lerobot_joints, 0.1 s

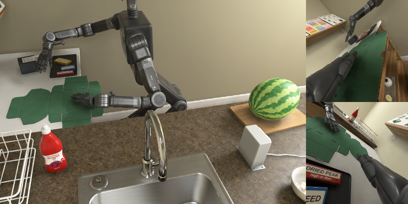R joints 68 31 -63 70 101 -59 -50, 581 -81 884, 5 21 -98, 26 94 21, 29, tips 55 104 75, 27 143 97, 5 153 102, -17 145 98, -39 121 88. L joints -14 34 21 114 88 -68 -58, 358 291 808, 26 -32 -91, -57 72 -41, 28, tips 56 -104 74, 27 -142 99, 4 -152 104, -18 -145 97, -39 -121 88. Torso joints 270. Base. Camera 277 1567 1740, -20 -78 -59, -97 24 2
{"right_j1.pos": 68.5, "right_j2.pos": 30.7, "right_j3.pos": -62.7, "right_j4.pos": 70.2, "right_j5.pos": 100.9, "right_j6.pos": -59.4, "right_j7.pos": -49.8, "right_grip.pos": 31, "right_thumb_x.pos": 55.5, "right_thumb_y.pos": 103.7, "right_thumb_z.pos": 74.8, "right_index_x.pos": 26.7, "right_index_y.pos": 143.0, "right_index_z.pos": 96.6, "right_middle_x.pos": 4.7, "right_middle_y.pos": 153.0, "right_middle_z.pos": 101.6, "right_ring_x.pos": -17.4, "right_ring_y.pos": 144.8, "right_ring_z.pos": 97.7, "right_little_x.pos": -39.2, "right_little_y.pos": 120.9, "right_little_z.pos": 88.0, "left_j1.pos": -14.1, "left_j2.pos": 33.7, "left_j3.pos": 20.9, "left_j4.pos": 114.2, "left_j5.pos": 88.3, "left_j6.pos": -67.5, "left_j7.pos": -58.4, "left_grip.pos": 29, "left_thumb_x.pos": 55.8, "left_thumb_y.pos": -104.0, "left_thumb_z.pos": 74.2, "left_index_x.pos": 26.7, "left_index_y.pos": -141.9, "left_index_z.pos": 99.1, "left_middle_x.pos": 4.4, "left_middle_y.pos": -152.4, "left_middle_z.pos": 103.7, "left_ring_x.pos": -17.7, "left_ring_y.pos": -144.6, "left_ring_z.pos": 97.2, "left_little_x.pos": -39.2, "left_little_y.pos": -120.8, "left_little_z.pos": 88.0, "t1.pos": 269.6, "forward.pos": 0.0, "left.pos": 0.0, "turn_left.pos": 0.0}

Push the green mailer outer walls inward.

{"right_j1.pos": 67.8, "right_j2.pos": 28.6, "right_j3.pos": -62.5, "right_j4.pos": 67.3, "right_j5.pos": 101.1, "right_j6.pos": -59.0, "right_j7.pos": -52.1, "right_grip.pos": 30, "right_thumb_x.pos": 55.6, "right_thumb_y.pos": 104.1, "right_thumb_z.pos": 75.1, "right_index_x.pos": 26.9, "right_index_y.pos": 143.6, "right_index_z.pos": 96.7, "right_middle_x.pos": 4.8, "right_middle_y.pos": 152.7, "right_middle_z.pos": 101.8, "right_ring_x.pos": -17.3, "right_ring_y.pos": 144.6, "right_ring_z.pos": 97.9, "right_little_x.pos": -39.6, "right_little_y.pos": 122.9, "right_little_z.pos": 85.2, "left_j1.pos": -14.6, "left_j2.pos": 31.1, "left_j3.pos": 20.9, "left_j4.pos": 111.0, "left_j5.pos": 90.8, "left_j6.pos": -66.7, "left_j7.pos": -64.5, "left_grip.pos": 30, "left_thumb_x.pos": 55.9, "left_thumb_y.pos": -103.9, "left_thumb_z.pos": 74.0, "left_index_x.pos": 27.1, "left_index_y.pos": -144.0, "left_index_z.pos": 95.7, "left_middle_x.pos": 4.4, "left_middle_y.pos": -155.2, "left_middle_z.pos": 100.1, "left_ring_x.pos": -17.5, "left_ring_y.pos": -144.6, "left_ring_z.pos": 97.6, "left_little_x.pos": -39.6, "left_little_y.pos": -122.9, "left_little_z.pos": 85.1, "t1.pos": 269.7, "forward.pos": 0.1, "left.pos": 0.2, "turn_left.pos": 0.0}
